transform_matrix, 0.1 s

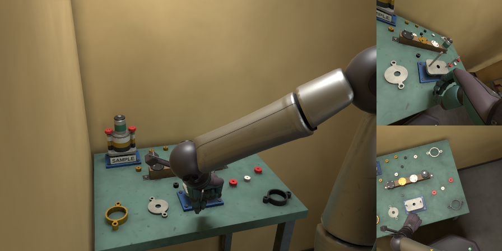R 403 89 56, 0 0 -100, 64 -77 0, 6, tips 14 36 124, 24 58 126, 6 55 125, -10 40 61, -21 40 55. Base. Camera -135 406 585, 80 -42 -43, -45 -89 2
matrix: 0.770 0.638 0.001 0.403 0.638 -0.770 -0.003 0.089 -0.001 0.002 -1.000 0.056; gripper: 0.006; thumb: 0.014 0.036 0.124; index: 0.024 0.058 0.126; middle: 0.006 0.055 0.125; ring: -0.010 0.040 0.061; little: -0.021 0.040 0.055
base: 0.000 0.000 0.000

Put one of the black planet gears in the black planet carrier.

matrix: 0.710 0.704 0.002 0.429 0.704 -0.710 0.001 0.094 0.003 0.001 -1.000 0.124; gripper: 0.000; thumb: 0.016 0.044 0.122; index: 0.023 0.052 0.124; middle: 0.006 0.052 0.124; ring: -0.010 0.040 0.058; little: -0.021 0.040 0.053
